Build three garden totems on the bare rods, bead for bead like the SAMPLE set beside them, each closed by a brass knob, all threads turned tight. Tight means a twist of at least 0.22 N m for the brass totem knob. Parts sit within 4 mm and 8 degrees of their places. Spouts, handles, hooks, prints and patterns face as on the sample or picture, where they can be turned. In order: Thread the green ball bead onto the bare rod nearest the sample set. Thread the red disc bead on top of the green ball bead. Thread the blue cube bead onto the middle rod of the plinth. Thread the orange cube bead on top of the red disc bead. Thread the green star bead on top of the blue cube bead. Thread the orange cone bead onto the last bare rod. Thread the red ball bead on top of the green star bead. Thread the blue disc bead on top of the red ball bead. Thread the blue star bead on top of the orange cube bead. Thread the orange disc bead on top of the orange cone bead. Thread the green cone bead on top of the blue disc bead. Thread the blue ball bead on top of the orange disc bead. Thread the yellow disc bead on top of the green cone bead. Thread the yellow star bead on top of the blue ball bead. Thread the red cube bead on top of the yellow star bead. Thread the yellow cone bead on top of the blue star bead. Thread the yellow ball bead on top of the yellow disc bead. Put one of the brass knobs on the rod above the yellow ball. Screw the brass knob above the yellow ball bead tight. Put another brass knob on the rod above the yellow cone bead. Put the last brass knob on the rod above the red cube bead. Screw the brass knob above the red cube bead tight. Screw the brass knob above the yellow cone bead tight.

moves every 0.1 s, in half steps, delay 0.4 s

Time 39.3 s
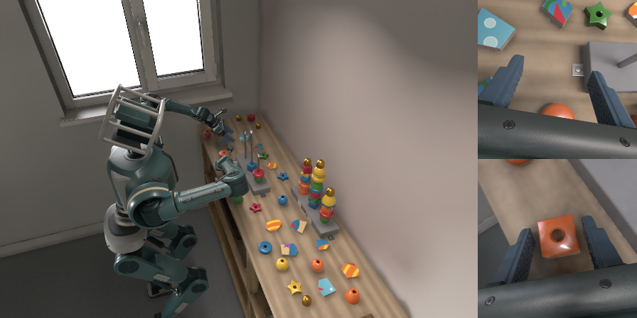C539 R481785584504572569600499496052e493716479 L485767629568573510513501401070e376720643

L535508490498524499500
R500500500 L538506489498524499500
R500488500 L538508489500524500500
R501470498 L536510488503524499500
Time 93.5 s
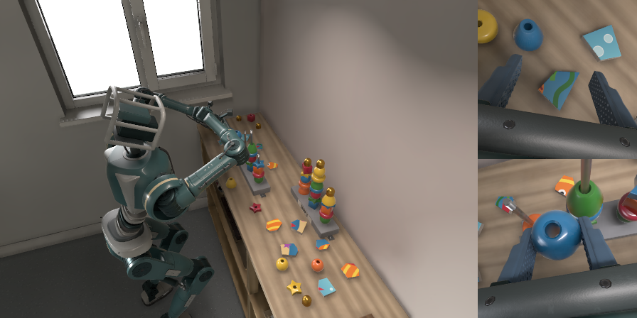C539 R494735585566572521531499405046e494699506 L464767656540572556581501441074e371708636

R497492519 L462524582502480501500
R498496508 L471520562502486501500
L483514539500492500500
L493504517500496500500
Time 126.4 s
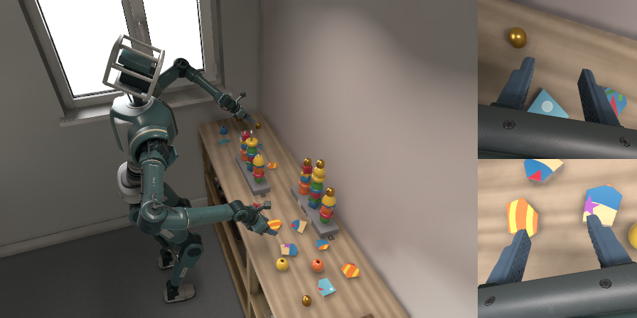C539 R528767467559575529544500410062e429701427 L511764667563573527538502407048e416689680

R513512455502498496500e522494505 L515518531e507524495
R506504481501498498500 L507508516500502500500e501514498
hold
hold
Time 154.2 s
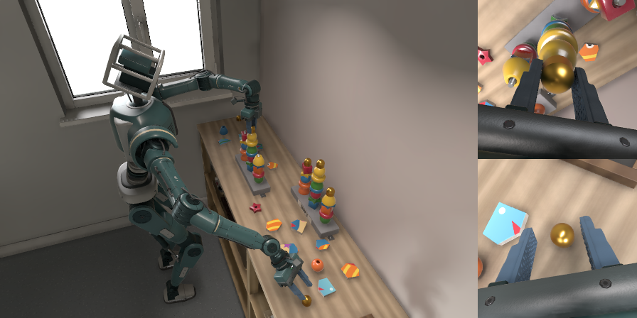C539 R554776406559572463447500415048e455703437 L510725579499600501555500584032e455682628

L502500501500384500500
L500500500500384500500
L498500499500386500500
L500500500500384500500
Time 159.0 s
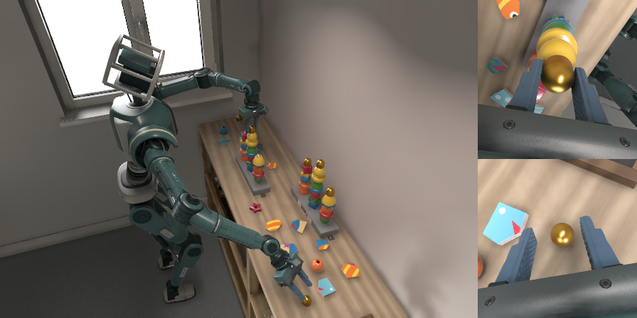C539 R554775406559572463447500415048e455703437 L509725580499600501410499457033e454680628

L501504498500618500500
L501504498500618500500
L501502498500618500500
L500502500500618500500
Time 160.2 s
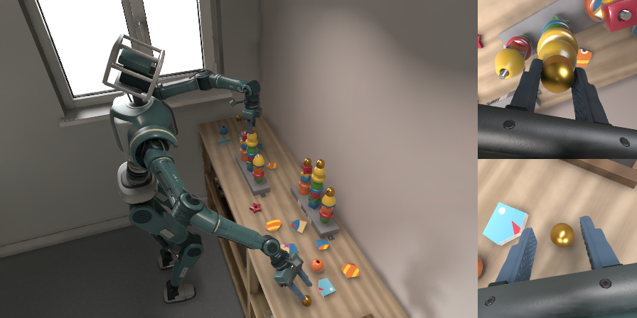C539 R554776406559572463447500415048e455703437 L510725579499600501545500589033e455682628

L500498500500480500508
L500496500500444500500
L502498501500408500500
L502500501500388500500
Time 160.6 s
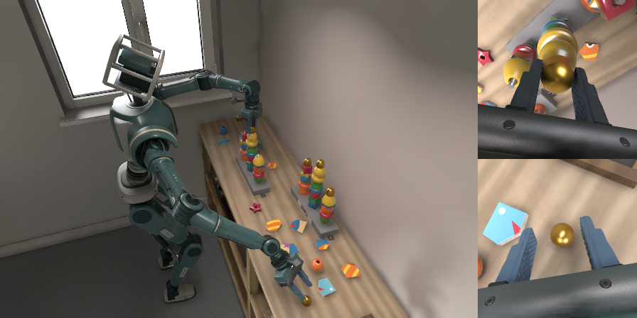C539 R554776406559572463447500415048e455703437 L510725579499600501556500583033e455682628

L500500500500384500500
L498498499500384500500
L500500500498384499500
L500500500498384499500
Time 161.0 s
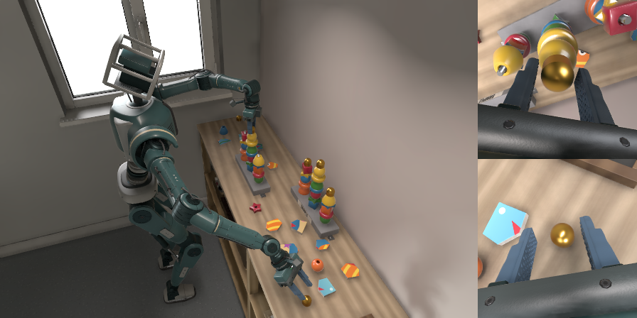C539 R554776406559572463447500415048e455703437 L510724580499600501521499598041e455682628

L500500500500384500500
L500500500500384500500
L500500500500384500500
L500500500500386500500
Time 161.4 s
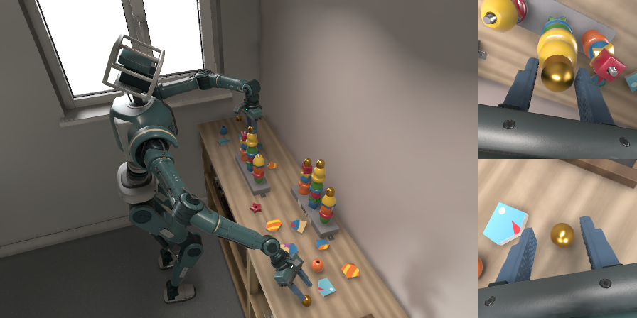C539 R554776406559572463447500415048e455703437 L510724579499600501451499587041e455681628

L500500500500386500500
L500500500500384500500
L500500500500384500500
L500500500500384500500
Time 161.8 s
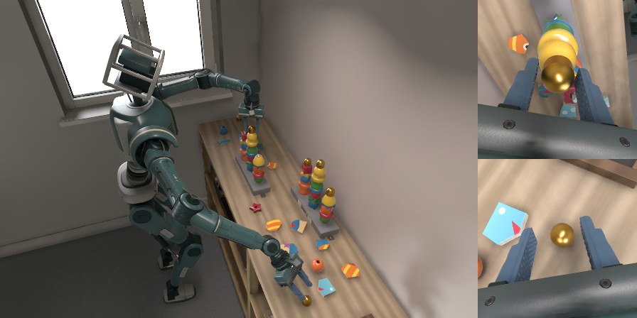C539 R554776406559572463447500415048e455703437 L510724579499600501403499523041e454680628

L500500500500384500500
L500500500500384500500
L500500500500384500500
L500500500500384500500
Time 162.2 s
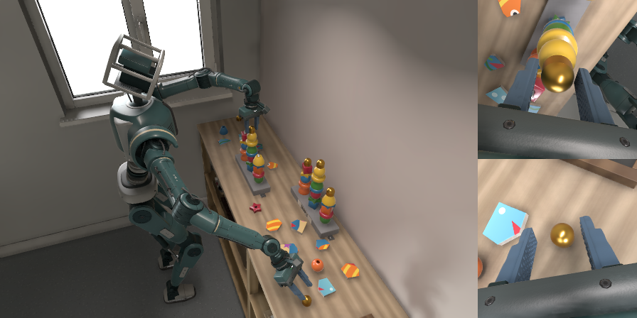C539 R554776406559572463447500415048e455703437 L510724580499600501423500436041e454679628

L500500500500384500500
L500500500500384500500
L500500500500386500500
L500500500500386500500
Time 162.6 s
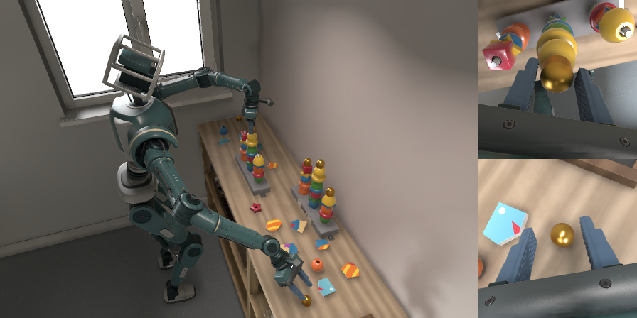C539 R554776406559572463447500415048e455703437 L510724579499600501496501400041e454678628

L500500500500384500500
L500500500500384500500
L500500500500384500500
L500500500500384500500
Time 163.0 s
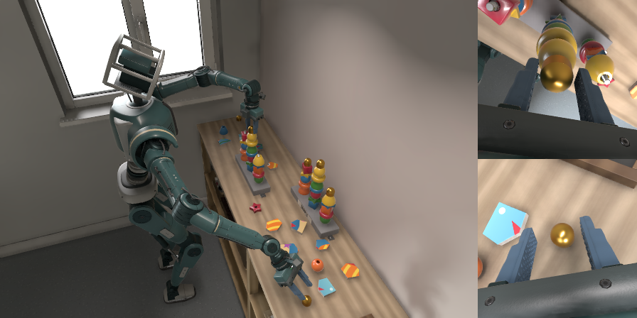C539 R554776406559572463447500415048e455703437 L510724579499600501563501423041e454677628

L500500500500392500486
L500502500500438500500
L500504500500492500500
L502504501500550500500
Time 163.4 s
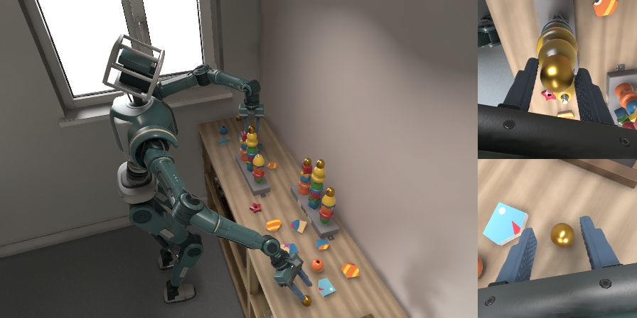C539 R554776406559572463447500415048e455703437 L510724579499600501600501504041e453675628

L502504501500592500500
L502504501500614500500
L502504501500618500500
L502504501500618500500
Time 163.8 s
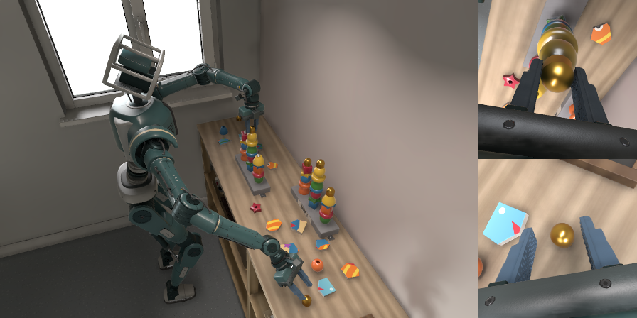C539 R554776406559572463447500415048e455703437 L510724579499600501588500548032e453674628

L502504501500618500500
L502504501500618500500
L502504501500618500500
L502504501500618500500
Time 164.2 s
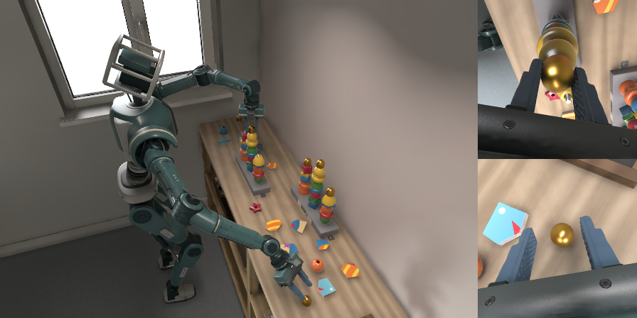C539 R554776406559572463447500415048e455703437 L509724579499600501599501489032e453676628

L502504501500618500500
L502504501500618500500
L503504499500618500500
L503504499500618500500
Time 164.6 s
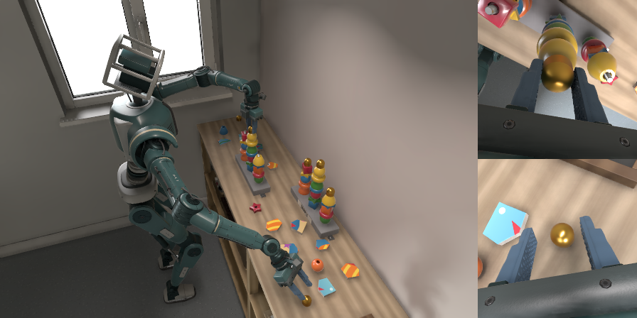C539 R554776406559572463447500415048e455703437 L509725579499600501550501414032e454677628

L503504499500618500500
L503504499500618500500
L503504499500618500500
L503504499500618500500
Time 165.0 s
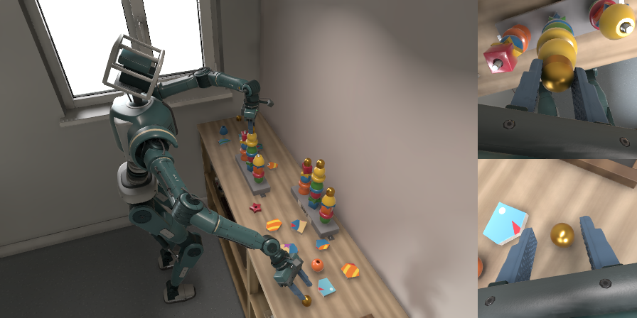C539 R554775406559572463447500415048e455703437 L509725580499600501470500404032e454679628

L503504499500612500500
L500500500500496500500
hold
hold
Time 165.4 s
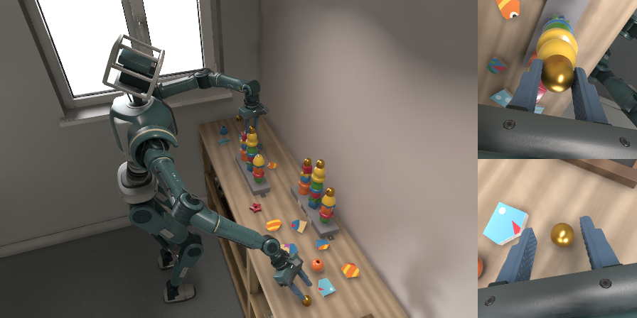C539 R554775406559572463447500415048e455703437 L509725580499600501410499457032e454680628

hold
hold
L500500500500538500500
L500500500500572500500
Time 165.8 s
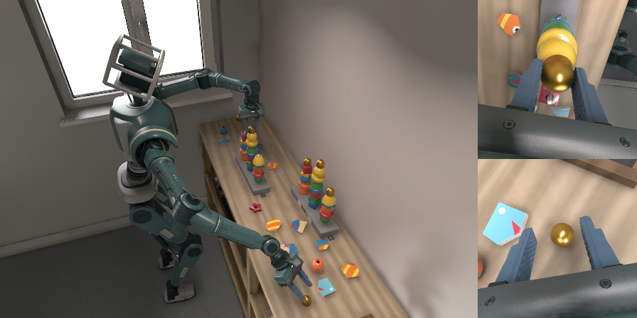C539 R554776406559572463447500415048e455703437 L509725580499600501403499475032e454680628

L500500500500560500500
L500500500500526500500
hold
hold
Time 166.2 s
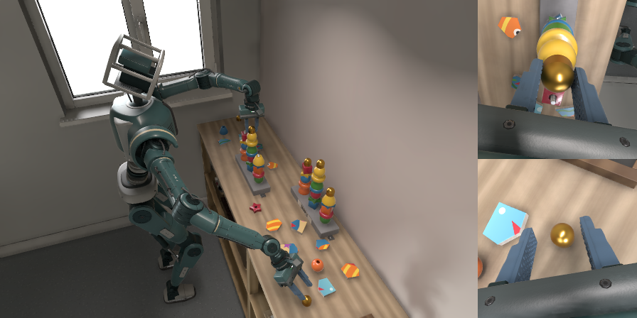C539 R554776406559572463447500415048e455703437 L509725580499600501400499491032e454680628

L500500500500506500517
hold
hold
hold
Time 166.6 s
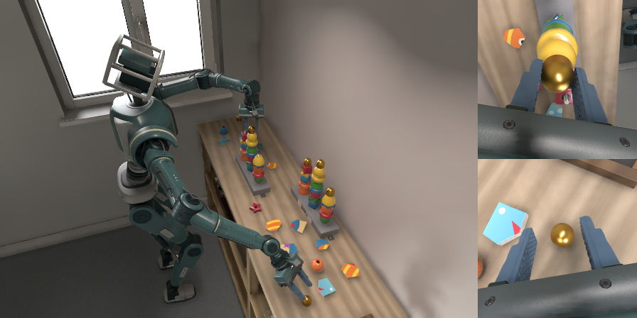C539 R554776406559572463447500415048e455703437 L509725580499600501400499508032e454681628

hold
hold
hold
L500492500
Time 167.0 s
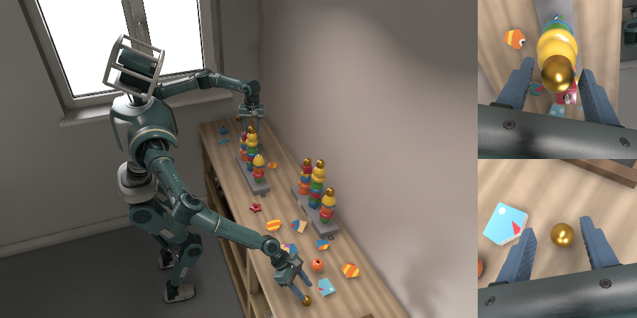C539 R554776406559572463447500415048e455703437 L509725580499600501401499510049e454681628

L500478500
L500456500
L500438500
L501430498
L501432498
L500448500
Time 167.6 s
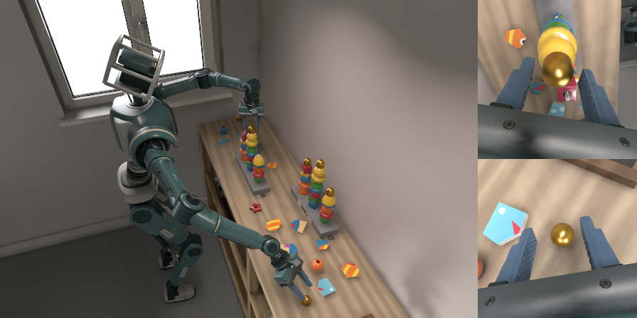C539 R554776406559572463447500415048e455703437 L510722580499600501401499510049e454680628

L500466500
L500486500
hold
hold
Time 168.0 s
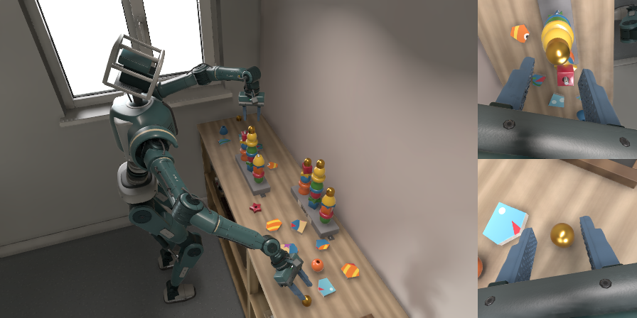C539 R554776406559572463447500415048e455703437 L510708580499600501401499510049e453673624

L500500500
hold
R504504497 L501502503500498500500
R510510494 L500504509498494499500
R514526492 L501510519497486501500
R514544492 L500516530495478502500
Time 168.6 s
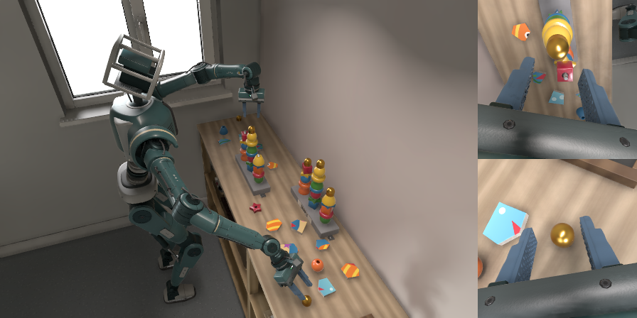C539 R554776406559572463447500415048e455703437 L510705580499600501401499510049e453670623

R510552494 L500524541491470500500
R504544497 L501530553489460499500
R500532500 L499532561489454499500
R500522500 L499534564488452498500
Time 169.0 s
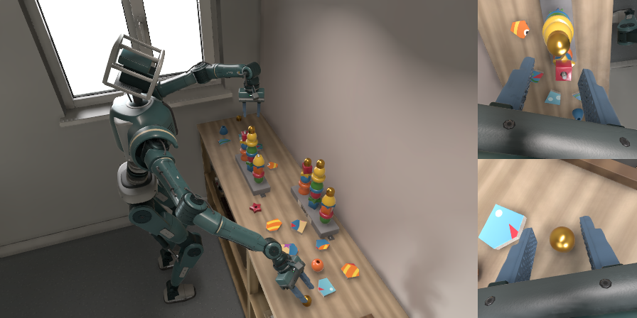C539 R556779404559572463447500415048e458704438 L510706582499600499400499503049e453671625

R500514500500500500460 L501536564489452496500
R500508500500500500460 L500536566489452494500
R500504500500500500460 L500534566489452494500
R500502500500500500465 L500534566489452494500
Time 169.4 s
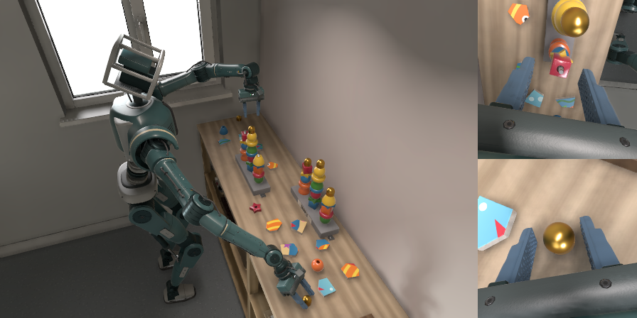C539 R557788404559572463447500415048e462710443 L510712593501600492403499474049e450675638

L503536565490452492500
L503536565491452491500
R500494500 L503536565491452491500
R500480500 L502536567492450489500
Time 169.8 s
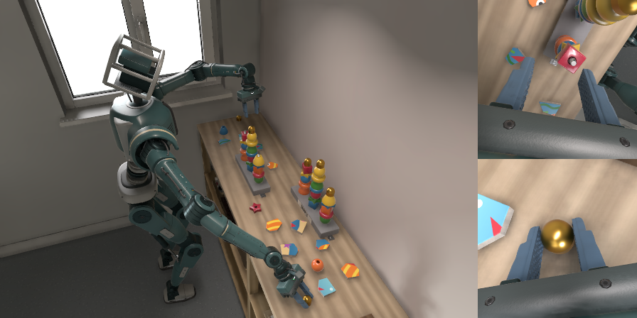C539 R557789404559572463448500415033e463711444 L510720607509599486418499443049e444681653

R499456506 L500534566494450490500
R493434521500498500500 L499534568494452490500
R484428546500494500500 L499534568497452489500
R475438575500488500500 L497536567498452487500
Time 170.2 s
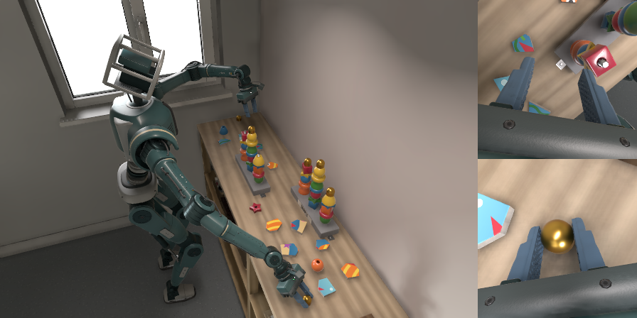C539 R557789404559572463448500415032e463711444 L510727619519597485439500421049e436687665

R469450595500484500500 L496536566498452487500
R465460604500482500500 L495536568498452487500
R465466606502480501500 L492536569500450488500
R465468609502480501500 L490536568502450488500
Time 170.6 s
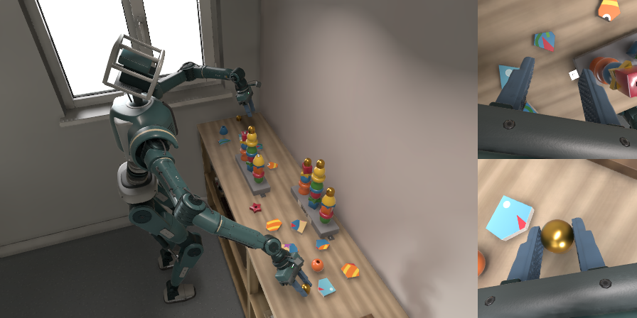C539 R555776410560572465450499413032e457704438 L511735635533594492475500403049e428691673

R466468607500482500500 L488536567504452489500
R466468607500482500500 L487536566504452489500
R465468606502482501500 L484536567504452489500e478508511
R465468606502482501500 L482536566504450489500
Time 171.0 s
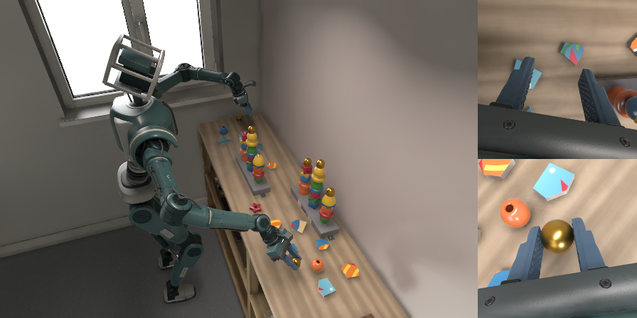C539 R548768432564572473462499408032e447698432 L509742649542591505510500401049e420695679

R465468609500482500500 L482536566506450489500
R465468609500480500500 L480538566508450490500
R466468607500480500500 L480538566509452491500
R465468606500482500500 L478536565509452491500
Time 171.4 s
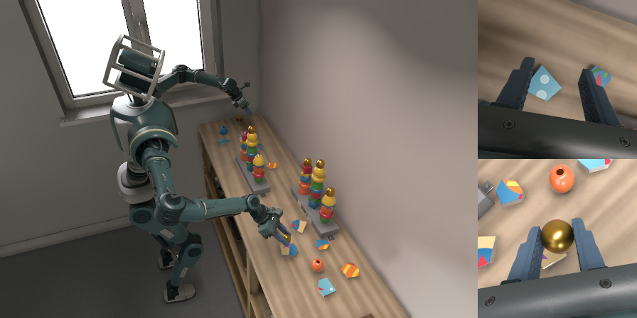C539 R541761454567572481473499404032e443695430 L506750663545586523544501410049e414698681

R465468606500482500500 L479536564509452491500
R465468604502482501500 L478536565511450492500
R465468604502482501500 L479536564512452495500
R465468606500482500500e547506526 L480534562512452495500e511512492
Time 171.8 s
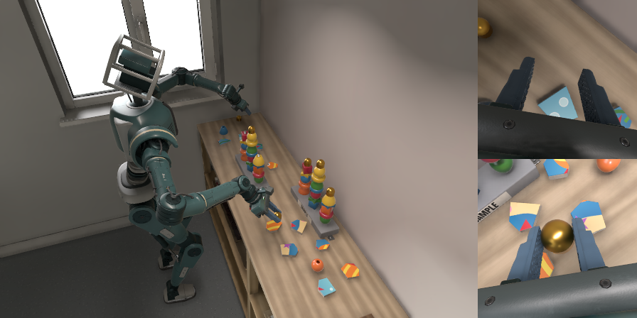C539 R534755476569572490487499401032e444696431 L502758677539581543572502431049e412701682

R465468606500482500500 L478536561511454497500
R465466606501482498500 L479532559511454497500
R463470605500482500500 L480534557511456497500
R465468606500482500500 L479532555512458500500
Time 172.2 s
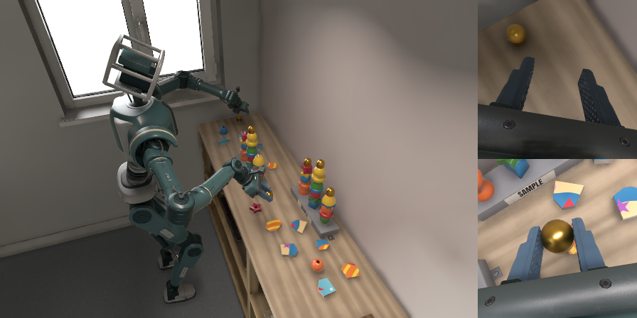C539 R527748498569572499499499400032e450698434 L498765690525576561592502460049e415706680

R465466606500482500500 L480528548509464500500
R465466604500482500500 L485522540509470500500
R465468602500482500500 L489516528507476499500
R468470596502482501500 L492512518504484500500
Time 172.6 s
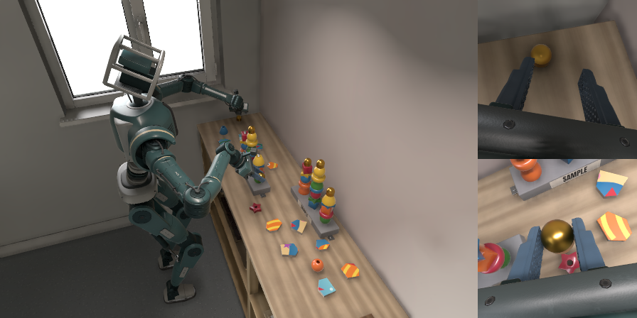C539 R520742520569572508512499401032e463699441 L494772702505570572600501492049e420710677

R475474580502486501500 L496506511502492501500
R481482556500490500500
R487490532e517494528
Re506494510
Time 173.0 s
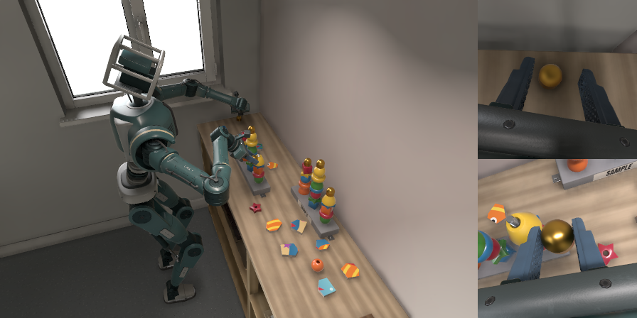C539 R513735542567572516525499403032e478701456 L491776710490565575599501513049e426714672

hold
L498502499
hold
L500504504
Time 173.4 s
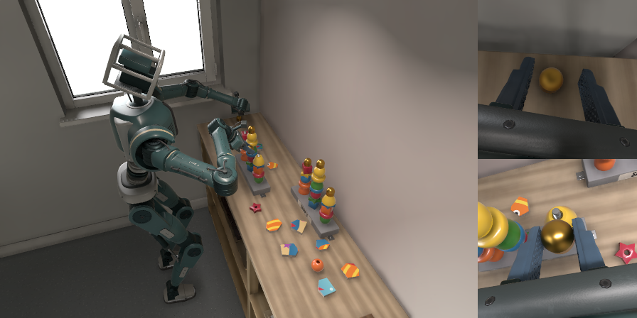C539 R510731552566572521531499405032e485700467 L490777711488565575599502515049e427714670

L498510512
L498524517
L499542515
L497552510
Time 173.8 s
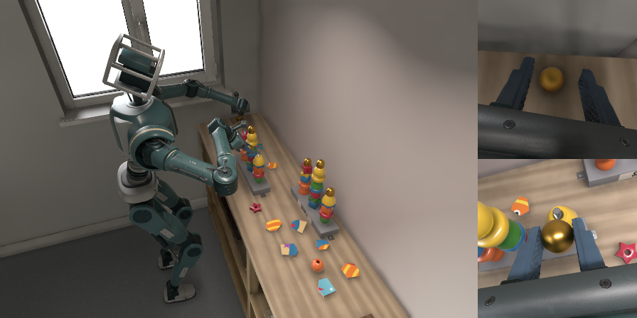C539 R510732552566572521531499405032e485700467 L490777711488565575599502515049e427714670

L498546504
L500532500
L503522499
L500514500500500500460
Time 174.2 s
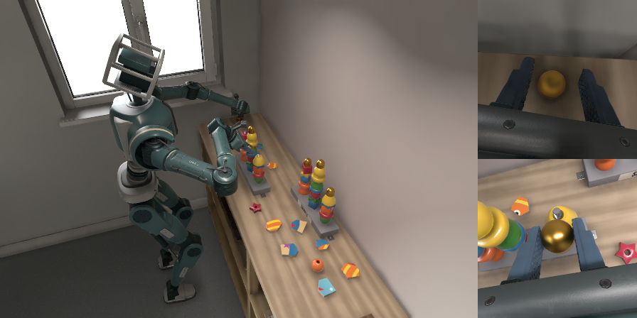C539 R510732552566572521531499405032e485700467 L490783714488565575599502515049e428716669

L500508500500500500460
L500504500500500500460
L500502500498500499461
hold
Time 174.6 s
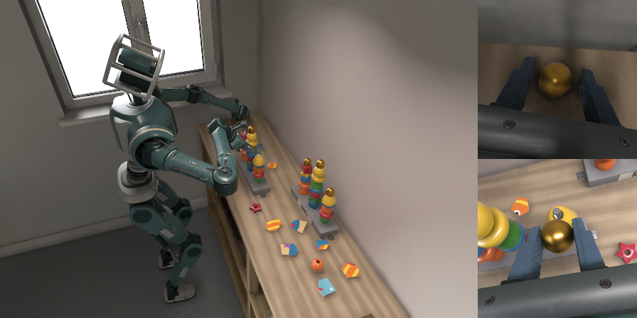C539 R510732552566572521531499405032e485700467 L490790714488565575599502515049e430720665

hold
L500494500
L500482500
L499458493
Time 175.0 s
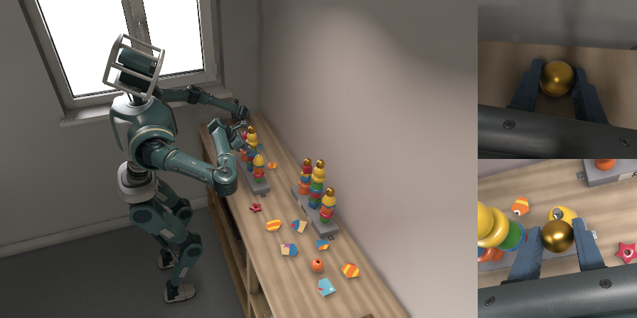C539 R510732552566572521531499405032e485700467 L490790714488565575599502515033e430721665

R500498500 L500434479502504501500
L501424457502514501500
L504430431500526500500
L504442409500534500500
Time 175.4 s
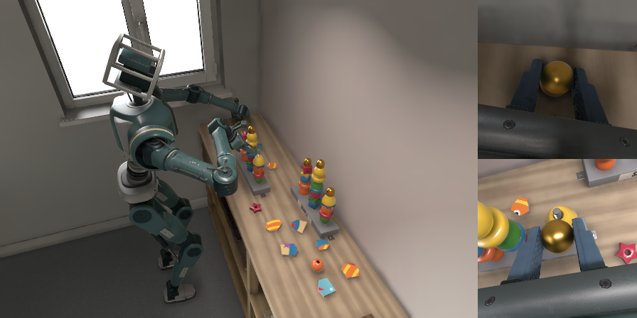C539 R510732552566572521531499405032e485700467 L490788714488565575599502515032e429720666

L503450399500536500500
L503456395500536500500
L505458395500538500500
L506458394500538500500
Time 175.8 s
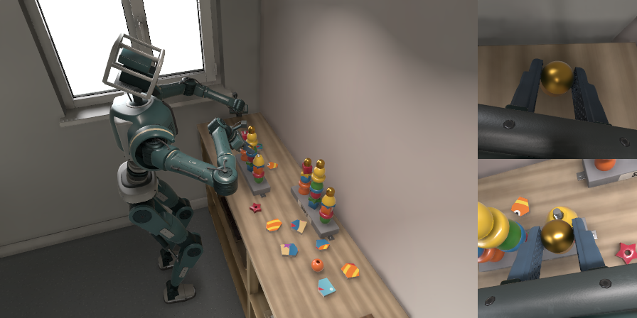C539 R510732552566572521531499405032e485700467 L490774703498565576600501502032e423713674

L506458394502536501500
L506458394502536501500e516480495
L506458394500538500500
L506458394500538500500
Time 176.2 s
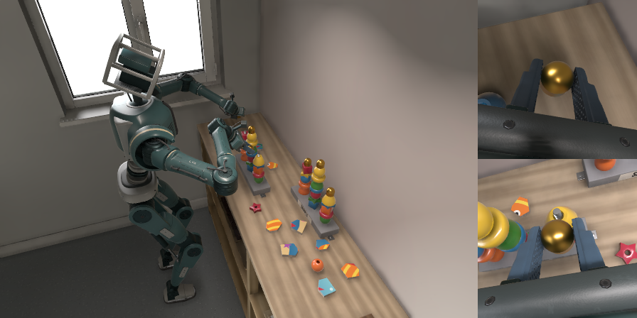C539 R510732552566572521531499405032e485700467 L491765682518566573597501475032e419709678

L506456394500538500500
L503458395500536500500
L503458395500536500500
L504458393500538500500e536478476
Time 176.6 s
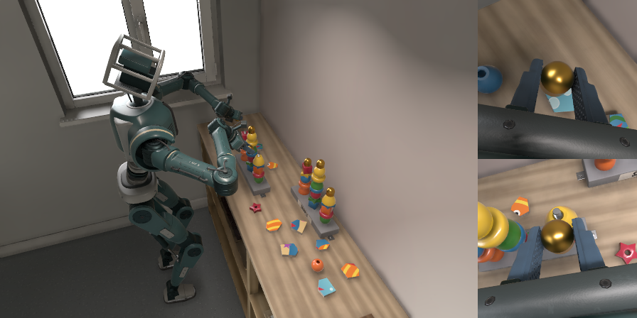C539 R510732552566572521531499405032e485700467 L492756660537565566587501450032e421705677

L503458395500538500500e538474473
Re500494500 L503458395500536500500
L503458395500536500500
L504458397500536500500
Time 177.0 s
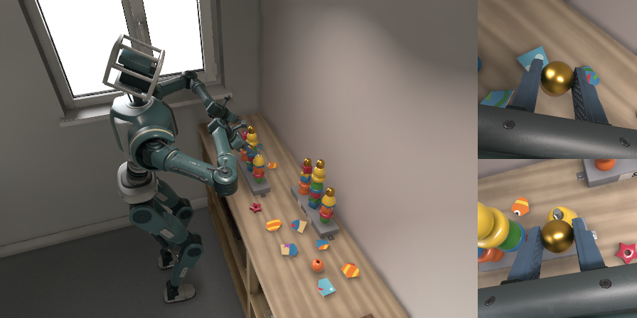C539 R510732552566572521531499405032e485700467 L492748640551565556573501432032e426703674

L503462403500534500500
L503468420498528499500
L501478444498520499500
L501488469500512500500
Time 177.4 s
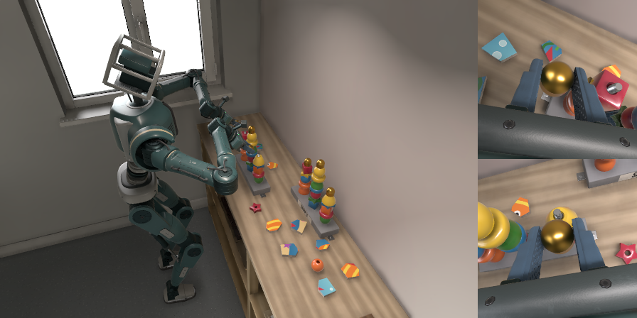C539 R510731552566572521531499405032e485699467 L493739616565566538549501413032e434697667

L500494488
hold
hold
hold
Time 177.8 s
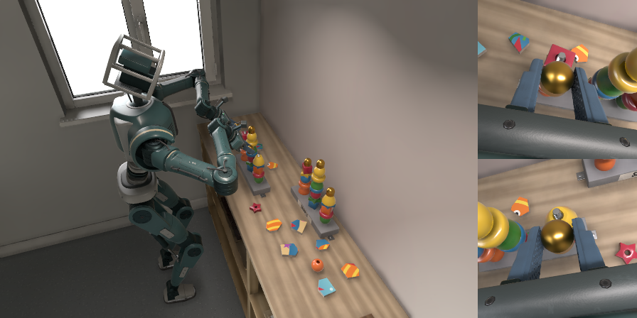C539 R510732552566572521531499405032e485699467 L493733601571566526534501406032e440695661

R510498503 L511498504
R523496508 L525496509
R538496514 L540496515
R546496516501498498500 L545496518
R537504511 L538504514
